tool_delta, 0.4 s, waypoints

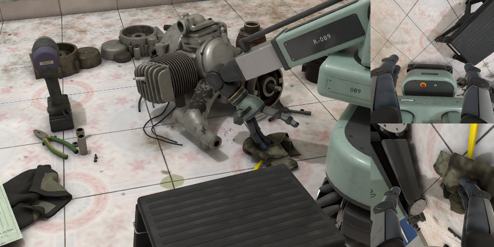R 249 808 1173, 70 63 -34, -52 77 38, 121, tips 0 -75 145, 12 64 150, -12 63 151. L 338 370 526, 0 100 0, -85 0 53, 126, tips 0 75 145, 12 -74 147, -12 -74 147. Camera 895, -2 54 84, 100 3 0

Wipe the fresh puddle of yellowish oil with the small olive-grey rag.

R501505503501500500505t500500500i500525490m500529488 L501500500
